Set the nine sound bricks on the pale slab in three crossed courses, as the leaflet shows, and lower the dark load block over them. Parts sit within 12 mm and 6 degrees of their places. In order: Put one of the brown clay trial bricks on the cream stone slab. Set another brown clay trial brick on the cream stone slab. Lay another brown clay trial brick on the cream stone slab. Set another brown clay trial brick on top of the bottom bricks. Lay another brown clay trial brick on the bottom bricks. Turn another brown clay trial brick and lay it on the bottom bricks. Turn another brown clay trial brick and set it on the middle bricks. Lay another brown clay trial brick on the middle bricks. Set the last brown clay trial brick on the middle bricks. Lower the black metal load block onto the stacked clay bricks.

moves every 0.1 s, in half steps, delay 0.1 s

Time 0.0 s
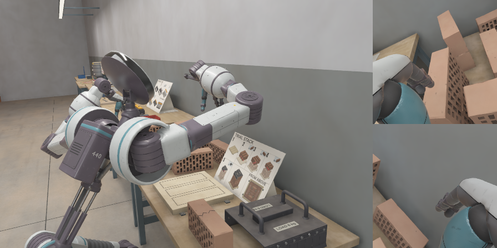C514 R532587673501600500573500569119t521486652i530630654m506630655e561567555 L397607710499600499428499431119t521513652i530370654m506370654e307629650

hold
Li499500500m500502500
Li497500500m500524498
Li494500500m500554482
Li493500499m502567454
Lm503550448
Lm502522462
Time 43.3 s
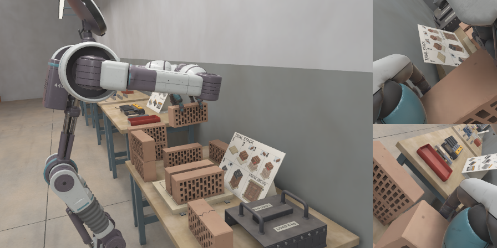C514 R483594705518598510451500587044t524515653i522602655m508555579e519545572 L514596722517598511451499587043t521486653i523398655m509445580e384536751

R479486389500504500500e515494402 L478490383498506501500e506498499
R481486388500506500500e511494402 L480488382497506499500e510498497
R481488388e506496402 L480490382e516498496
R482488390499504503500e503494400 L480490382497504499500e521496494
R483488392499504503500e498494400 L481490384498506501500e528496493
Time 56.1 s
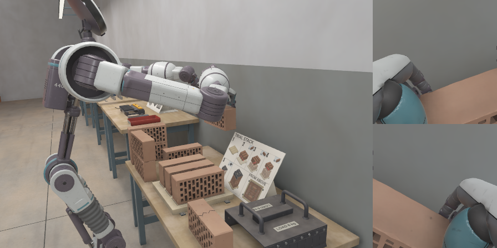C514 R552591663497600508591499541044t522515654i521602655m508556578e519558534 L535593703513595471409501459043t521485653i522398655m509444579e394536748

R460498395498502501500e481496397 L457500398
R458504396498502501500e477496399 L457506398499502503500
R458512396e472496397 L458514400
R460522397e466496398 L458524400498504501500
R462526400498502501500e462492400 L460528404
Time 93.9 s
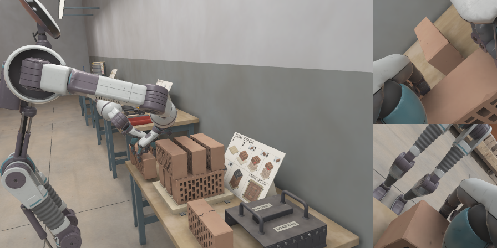C514 R434657662493598519407501463043t522515654i522602655m509554584e460556567 L420658696493598518407500464043t522486653i521399655m509446583e331560759

R506386477500508500500e517444455 L517386480500508500500e510452511
R510382472501510502500m500501497e516438452 L522380477502510499500e516448510
R510386472499510503500e511440452 L523384475500512500500m500499498e522446507
R510384472499512503500e508442451 L524382476501512502500e522446504
R511382474500512500500m500501499e506440450 L524380476500512500500e522444504
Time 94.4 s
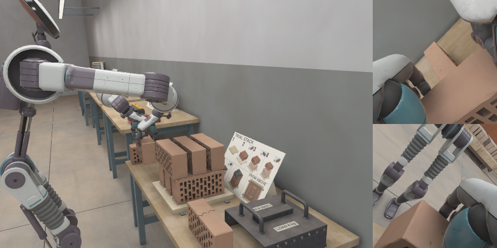C514 R436630656495598519404501471043t522515654i522602655m509555580e464541555 L426631691495598519404500471043t522486653i522399655m509446580e333549762

R510382472501512502500e504440451 L523382475500512500500e523444502
R510382472499510503500e501444454 L522384473500512500500e525444501
R510382472499510503500e498444456 L525382474500510500500e526442498
R513388469500514500500e494446449 L529386469500514500500e530442493
R517396460500518500500e490450437 L538394460500518500500e539444489
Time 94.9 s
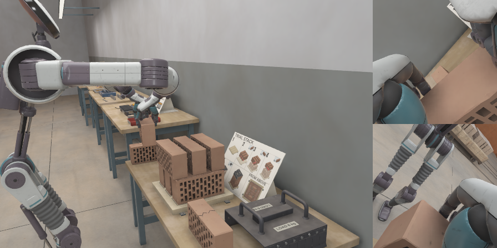C514 R440601649497598519402501481044t522515654i522602655m509556579e464526542 L433602685496598519402500481044t522486653i522399655m509445579e339535762

R524412447501524502500e488462423 L552414448500524500500e553456482
R531434434501530502500e481472411 L565434435500530500500e565466473
R537458427501534502500e476482405 L576456425500532500500e575478466
R540472425501536502500e470488403 L581470422501534497500e576484459
R539482426500536500500e466494407 L579482421499536498500e573492458
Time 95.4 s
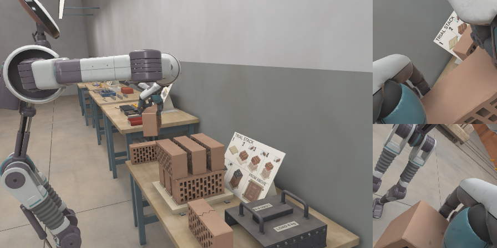C514 R448585634502598520400500506044t522515654i523602655m509556579e460517521 L450586670501598520400499506043t522486653i521399655m509445579e354525757

R538484429500536500500e463496411 L576482420499536498500e571492455
R535482433500536500500e462496416 L574482421499534498500e570494453
R537482432500534500500e460496422 L575482419499534498500e568494449
R538484433500534500500e460498426 L574484417499536498500e567494446
R539484435500536500500e457498430 L574482417498536496500e565494442
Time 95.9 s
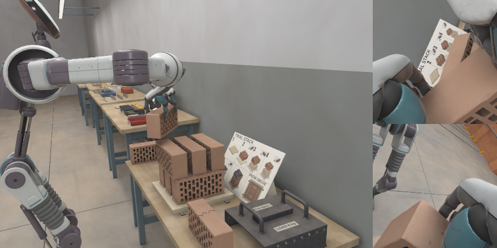C514 R459583616507598518407500537044t523515654i523602655m509556579e451517498 L472585650506598519407499537043t522486653i521399655m509445579e374523744

R538484438500536500500e457500434 L572484418498534496500e564496440
R536484439502534499500e457500439 L570484417499534498500e564498436
R537484441501534497500e457500443 L570484417499534498500e563500430
R540482441499534498500e458500449 L571482414498534496500t500463493i505537492m500499500e560502424
R541482443500534500500e460500453 L568482413498534496500e558504421
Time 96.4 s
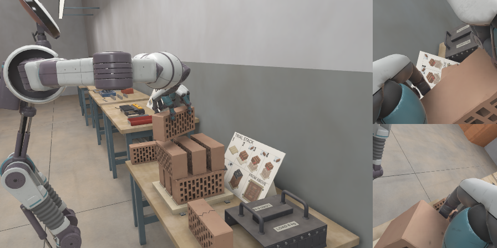C514 R470582600513598515423500564044t522515654i523602655m509556579e440517480 L493583628512598516423499564044t522486653i521399655m509445579e392523727

R539484444500534500500e462500457 L566484414499534498500e557510414
R540484446502534499500e463502458 L566484414499534498500e556514408
R541482445502534499500e463500463 L565482413499534498500e553516401
R541484448499532498500e467502467 L560486415499532498500e548518397
R536486452499530498500e473502473 L555490422499530498500e542520398
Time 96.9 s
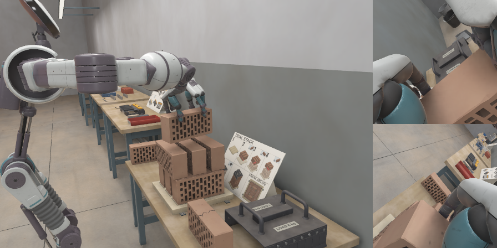C514 R482580586516598511446500584044t523515654i523602655m509556579e430518469 L512581605516598511447499585044t521486653i521399655m509444579e407526703

R530492462502526499500e478502480 L544494437498524496500e531518412
R520502474502518499500e484504486 L529502456500518496500e522516433
R509502486499510498500e492502493 L514502475501512497500e512510458
Re496500497 Le505504484
L495490503
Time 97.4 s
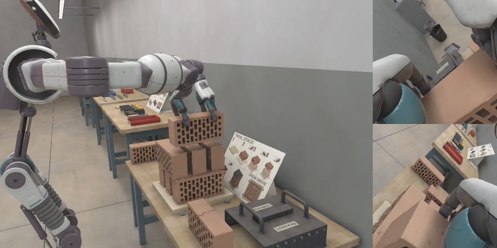C514 R489583578518598507462500592044t523515654i523602655m509556579e425519464 L522584591518598508462499593044t521486653i521399655m509444579e415531681

hold
hold
hold
hold
R492486497 L492488502
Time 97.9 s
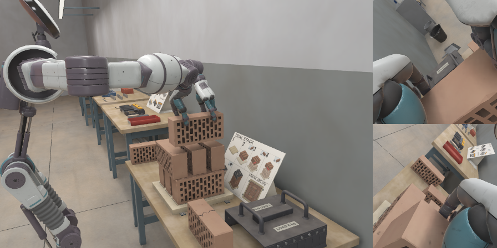C514 R489582578519598507462501592044t523515654i523602655m509556579e425519464 L522584592518598508462500592044t521486653i521399655m509444579e415531681

L490486503
R490486498
hold
hold
hold
R494508501500502500500 L496508500500502500500e499506498
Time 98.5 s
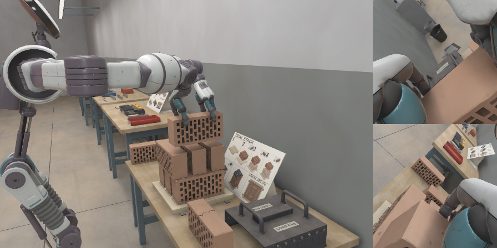C514 R489582578519598507462501592044t522515654i523602655m509556579e424519464 L521583592518598508462500592044t522486653i521399655m509444579e415531682

R493526504500504500500 L494526501500504500500e499516498
R492530502 L494532501e499522498
R494520501502502499500 L496520500e498514501
R494512501 L496508500e497508499
R491512500 L491510500e499508498
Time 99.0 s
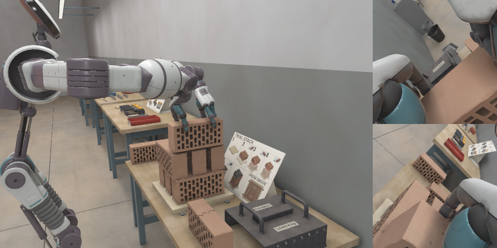C514 R489590578518598507463500593044t522515654i523602655m509556579e425521464 L522591592518598508463500593044t522486653i521399655m509444579e415535681

R493502499 L493504499e500504500
hold
hold
hold
R496504500t502528495i503472496 L496504500t500472496i504528496
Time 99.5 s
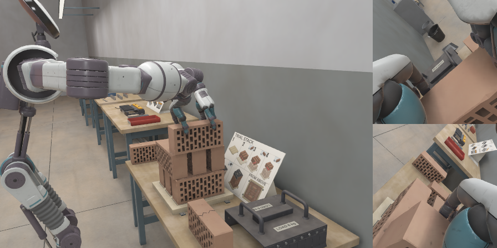C514 R488592579519598507463500593044t521515654i522602655m509556579e425521464 L521593592518598508463500593044t521486653i521399655m509444579e415537681

Rt501510499i501490499 Lt500490500i502510500
R497502499t501500500i500501500 Lt500501500i500499500
Rt501500500
Rt501500500i501501500 Lt501501500
Rt501500500i500501500 Li501500500
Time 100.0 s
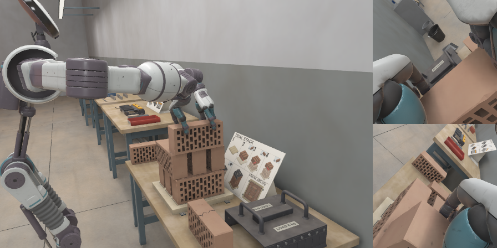C514 R488593579519598507464500593047t520513653i522604655m509556579e425521464 L521594592518598507463500593047t520488653i520397655m509444579e414537681

Rt500498500i500502500 Lt501502500i500498500
Rt501494500i500505500m500499504 Lt501506500i501494500m500501504
Rt501494500i500505500m500499508 Lt501505500i501494500m500500507
Rt501497500i500502500m500498509 Lt500502500i501497500m500500507
R500494500t500501500i499499500m500500509 L500492500t500499500i500501500m500500508
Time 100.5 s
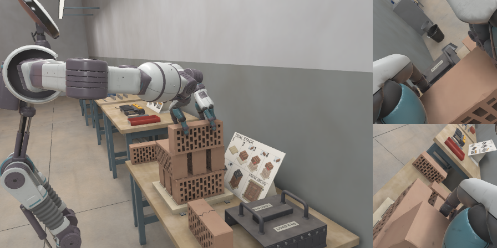C514 R488593578519598507463500593054t521507653i522610655m509554584e425521464 L521594592518598508463500593055t522494653i521391655m509445584e415537681

R499476503i499498500m500500506 L501474502t500498500m500501506
R498452510 L498452510m500501506e499470512
R495434534i500499500m500500502 L495434534e494460532
R489430562 L489430562e486462552
R486450590 L486450590e478480572
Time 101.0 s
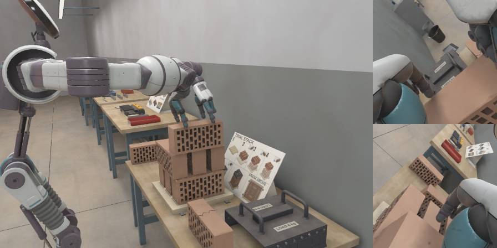C514 R487583583519598508464500593052t521508653i521608655m508554592e425520465 L520584596519598508463499593052t522492653i521392655m509446593e414532684

R486476608e556478557 L485476607e470494581
R484502614e562484567 L486502613e465510581
R486508613e559486571 L488508612e463512577
R485520607e555492573 L486520608e461516572
R483532603502498499500e554498575 L484534605e460524566
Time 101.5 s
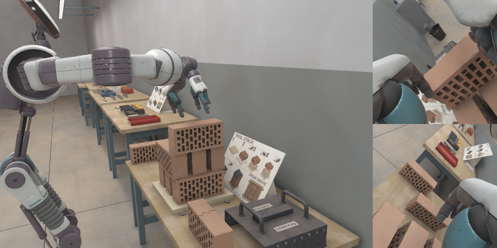C514 R483580611518598506464501593052t521509653i521608655m508554593e440515481 L516581624519598507463500593052t522492653i521392655m509446593e406531704

R484540600e551502577 L484542600e460528559
R484552600e547508579 L486552599500498500500e460532554
R487558597e544512581 L488556599e460532550
R486558595e540514583 L487556597e462532544
R485558593e538516586 L486556595e464532539
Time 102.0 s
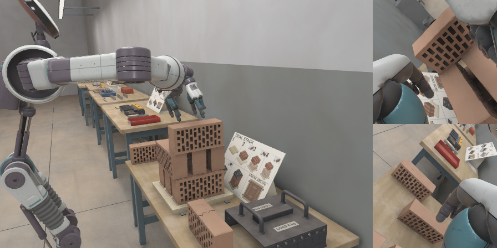C514 R479592637518598506463501593052t521509653i521608655m508554593e453515502 L512594651519598507463500593052t522492653i521392655m509446593e395539720

R486560595e535520590 L485556593e465532536
R487562592e531522592 L486556595e465530533
R487564592e527526592 L488562594e467532528
R488566590502498499500e522530592 L488566591e469534523
R488570587e518534592 L488570587e472534519
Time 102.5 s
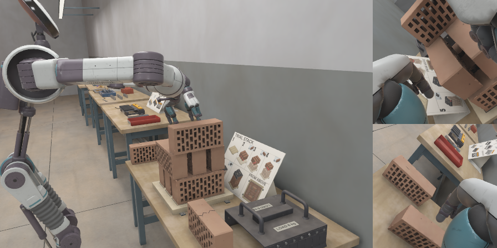C514 R475608662518598507463501593052t521509653i521608655m508554593e462520526 L508609676519598507463500593052t522492653i521392655m509446593e386547729

R488576582e512538588 L487574583
R489580580e508544586 L487576581
R488580578e504546586 L489574580502498499500
R488582578e499550586 L488580578
R490580577e494552584 L491578579
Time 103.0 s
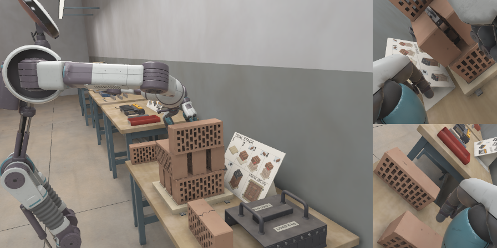C514 R471629683518598507462501592052t521509653i521608655m508554593e465531551 L504630697519598507462500593052t522492653i521392655m509446593e379557732

R490580573e488554582 L489578575
R492580558e486554568 L491576561
R495566543e486546552 L495562543
R500540522 L498538521
hold
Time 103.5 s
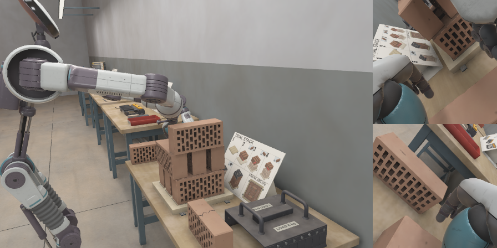C514 R469647700518598507462500592052t521509653i521608655m508554593e462545571 L502648713519598507462501593052t522492653i521392655m509446593e378566729

hold
R498500496
hold
hold
R504502500 L504500503
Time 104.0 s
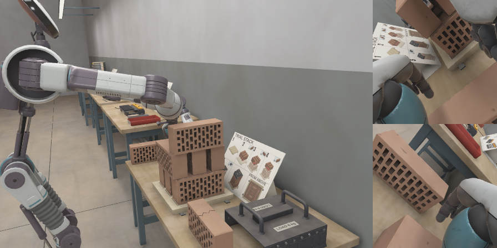C514 R469648699519598507462500592052t521509653i521608655m508554593e461546572 L502649713519598508462500593052t522492653i521392655m509446593e378567728

R505504502 L505500502
L504500500
R503500501
hold
hold
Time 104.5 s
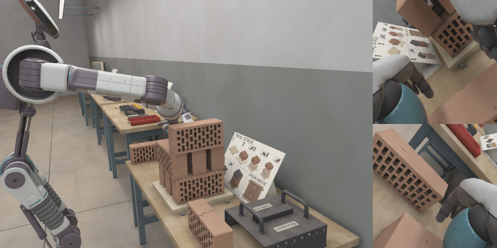C514 R470648700518598507462500592052t521509653i521608655m508554593e461547572 L503649714519598508462500593052t522492653i521392655m509446593e379566728

R502520499 L499522498
R501540497 L498542496499498503500
R500548496 L498550496
R502534499e494520505 L500538500500500500500
R503526501e495514507 L500530500
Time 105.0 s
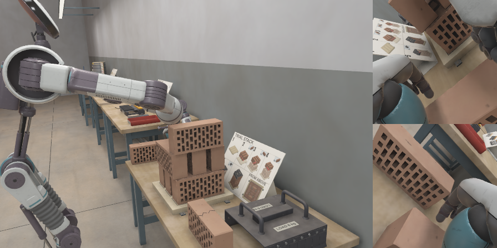C514 R470656699518598507462500592052t521509653i521608655m508554593e460552572 L502657713518598507461500592052t522492653i521392655m509446593e381570724

R498528501e495516507 L497530499
R497528499 L498528501
R500524500 L500526500
R500514500 L502516499
hold
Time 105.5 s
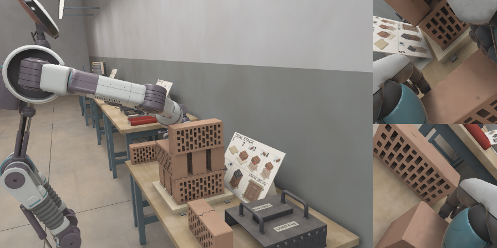C514 R470662699518598507462500592052t521509653i521608655m508554593e458556574 L502664713518598507462500592052t522492653i521392655m509446593e382573720

hold
R500500500
hold
hold
Rt500503500i500497500 Lt500497500i500503500
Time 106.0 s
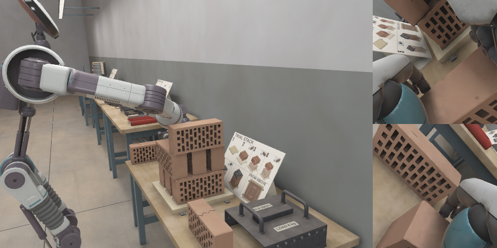C514 R470663699518598508462500592052t521509653i521608655m508554593e458557574 L502664713518598507462500592052t522492653i521392655m509446593e383574719

Rt500505500i500495500 Lt500496500i500505500
Lt500496500
Rt500505500i500495500 Lt500496500i500505500
Rt500505500i500495500 Lt500496500i500499500
Rt501518499i502481499m500500497 Lt500494500i501506500
Rt502531496i504469496m500499496 Lt501481498i502520498m500500497
Rt503536494i505465494 Lt502469495i504533495m500501496
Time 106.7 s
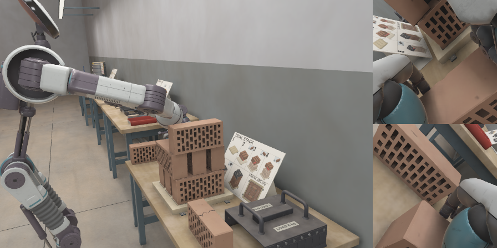C514 R470663699518598508462500592045t521513653i521603655m508554592e458557574 L502664713518598507462500592046t522487653i521396655m509446593e383573720

R499494498t503537493i505464493m500500496 L500494500t502465494i504536494
R499486498i504463493m500500496 L499484498t502463493i505538493m500500496
R500470496m500500496 L500470496m500500496
R499448489m500500496 L501448488m500500496
R501422479e517444471 L502422477m500500496e486464534
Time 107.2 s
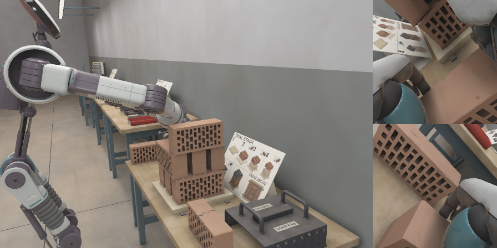C514 R470662699518598507462500592043t521515654i522602655m509554586e459556573 L502664713517598507462500592043t523486653i522398655m509446587e382573721

R498396465m500500496e518432457 L499396462e488456538
R498392452e517430442 L496392448m500500496e489456535
R501394441m500501497e517432433 L498394438e493458530
R503398436e513434428 L502398434m500499497e500458522
R505398435e509436426 L502400434e505456518
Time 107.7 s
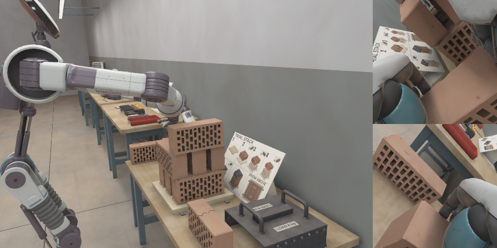C514 R471640689519598508462500592043t522515654i522602655m509554580e463540560 L503641704518598508462500592043t522486653i522399655m509446581e378564730

R504394437m500501499e503438427 L502394434e509452513
R503392436e499442428 L500392435m500499499e512452510
R501392436e497444428 L497394434e513454504
R503392436e492448428 L498396436e516452501
R503394436e488450428 L500396435e519450497
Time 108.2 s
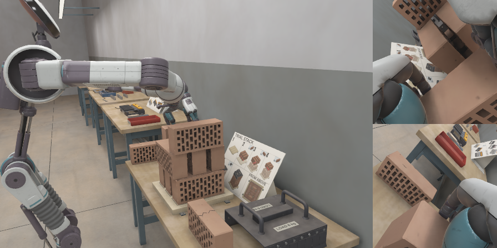C514 R473615673519598508462500592044t522515654i522602655m509555579e464525540 L505617687518598508462500592044t522486653i522399655m509445579e380552733

R505394435e486452429 L502396434e521450494
R504400428e482458426 L501402428e525454487
R506406420e477466420 L501408419e528456481
R505420410e470474412 L502422407e532460475
R506438398e463484406 L503440397e536468466
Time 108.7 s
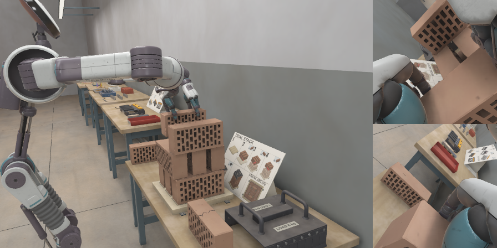C514 R475592655519598508462500592044t522515654i522602655m509555579e460514519 L507593669518598508461500592044t522486653i522399655m509444579e386540731

R509456390e460494404 L504458390e539476458
R510466387e452500403 L505466387e541480452
R509472385e449504405 L504472385e541482448
R509472385e446506408 L502476386e541484445
R509474390e445506416 L502476391e539484444
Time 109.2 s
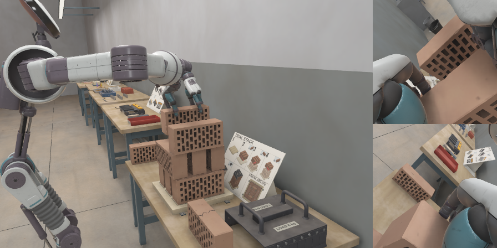C514 R477583627519598508462500592044t522515654i522602655m509555579e448514494 L510584641518598508461499592044t522486653i522398655m509444579e397534719

R506478398e446508426 L502478398e534486444
R504486417e455506442 L500486417499502498500e527490452
R503498440e469506462 L499498442e518498466
R501502466t500537493e483506480 L497504468e511504481
R501496488e494502492 Le504502494
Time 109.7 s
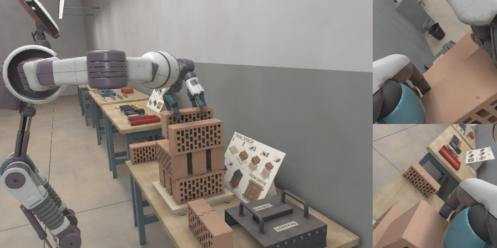C514 R479582603518598508462500592044t523515654i522602655m509555579e436516476 L512583617518598508462499592044t522486653i522398655m509444579e405532706

Re500498500
Le498496501
hold
hold
R495510498500502500500 L490512498
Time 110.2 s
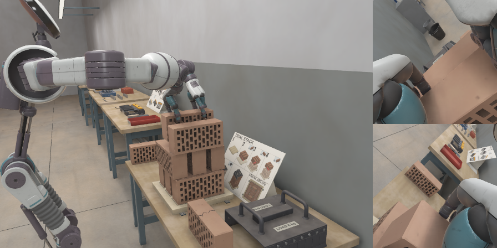C514 R480582602518598508461500592044t522515654i522602655m509555579e435516475 L512584616518598508462500592044t522486653i522398655m509444579e406532705

R494528501 L488532499499502503500e499522503
R494530501 L490532503e499520503
R496518502500502500500 L493520504e497514504
R498510501 L492512502e496508502
R496510500 L491512500e497510499
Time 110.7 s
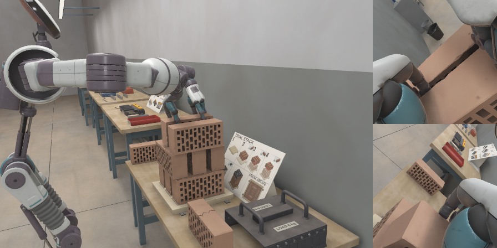C514 R479590602518598507462500593044t522515654i522602655m509555579e435518475 L512591615517598507462500593044t522486653i522398655m509444579e405537705

R496502500 L491506500e498506501
R497496499 Le499502503
hold
hold
R500504500t501528496i503472496 L496506500t502472496i503528496
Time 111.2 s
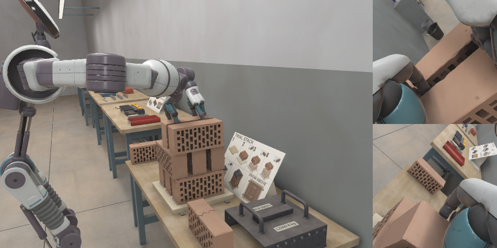C514 R479592602518598507463500593044t521515654i521602655m509555579e436519475 L511594615517598507462500593044t521486653i521398655m509444579e405538704

Rt500510499i501490499 Lt501490500i501510500
Rt500499500i500501500 Lt500501500i500499500
hold
Ri500501500 L496506502t501500500i501499500
Rt500499500i500501500 Lt501500500
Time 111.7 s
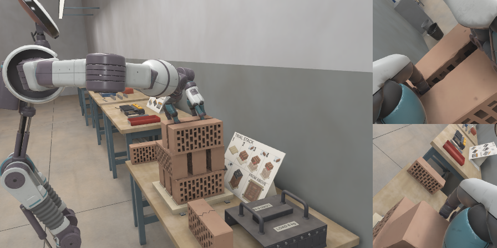C514 R479592602518598507463501593047t521512654i521604655m509555579e436519476 L511594615517598507462500593047t520488653i520396655m509444579e405538704

Rt500497500i500503500 Lt501502500i501498500
Rt500493499i500506500m500499504 Lt501506500i500495500m500501504
Rt501493499i500505500m500499508 Lt500505500i500495500m500501508
Ri500502500m500498509 Lt500502500i500497500m500502509
R501498497i500499500m500500508 L502494499i500501500m500500508
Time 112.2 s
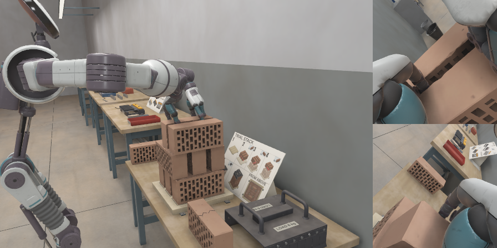C514 R479592602518598506463501593051t521510653i521609655m509554584e436519476 L511595616517598507463500593054t521493653i521391655m509446585e405539704

R499480498t501495500i500498500m500500506 L501476502t500499500m500500506e500480504
R496458505t500495500m500501504 L496456506i500502500e497470511
R485436523 L486434525t500499500m500500502e488464529
R471432549t499502500m500500501 L471432549m500500501e475466549
R459450577m500500501 L461450578e461478569
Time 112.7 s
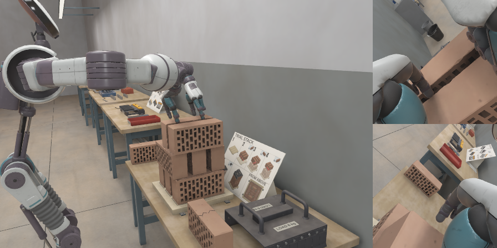C514 R477583605518598507463500593055t522505653i521608655m508554592e436517476 L509585618517598507463500593052t521492653i521391655m509446592e404534707

R454476594t500503500 L455474593e450492577
R448500601 L452500599498502501500e445508580
R451508597501502502500 L453508596e441510578
R451520593 L453520592501502502500e439516570
R452528590 L451528588e438520563
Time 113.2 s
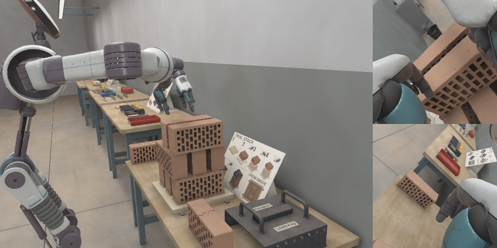C514 R464580629517598506464501593052t521508653i521608655m508554593e447511491 L497582642518598507463501593051t521492653i521393655m509446592e391532727

R453538587 L453538587e438522559
R452550585502500499500 L454550586e438528554
R455556584 L458556585e438530550
R457554583 L460554584500502500500e438526545
R457556583502502499500 L459556582e438526541
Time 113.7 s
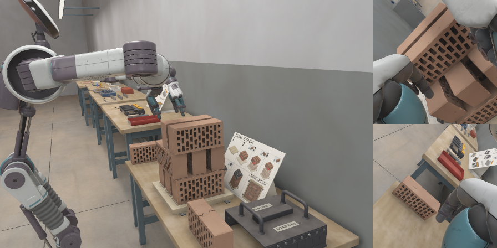C514 R452591652518598506464500593052t521508653i521608655m508554593e457511513 L484593665518598507464500593051t521492653i521393655m509446592e374539742

R454558582 L458554580e438526536
R454558582 L458554580e439526534
R454558582 L458554580500502500500e438524532
R457558583 L456558581e439524529
R457558583 L457556583e439522527
